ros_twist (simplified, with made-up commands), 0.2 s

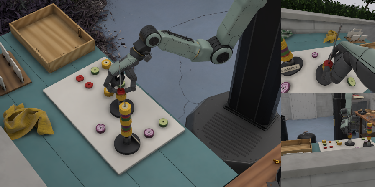R 621 -272 866, 32 27 -91, 64 -77 -1, 16, tips 23 31 129, 23 79 131, 8 53 77, -14 51 68. Camera 1543 618 2275, -51 -43 -74, -64 77 -1

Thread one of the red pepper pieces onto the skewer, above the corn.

twist: {linear: {x: 0.000, y: 0.000, z: -0.007}, angular: {x: 0.00, y: 0.00, z: 0.00}}
gripper: {position: 0.013}
thumb: {thumb_x: 0.000, thumb_y: -0.011, thumb_z: 0.004}
index: {index_x: 0.000, index_y: 0.012, index_z: 0.005}
middle: {middle_x: 0.000, middle_y: 0.005, middle_z: -0.006}
ring: {ring_x: 0.000, ring_y: 0.000, ring_z: 0.000}
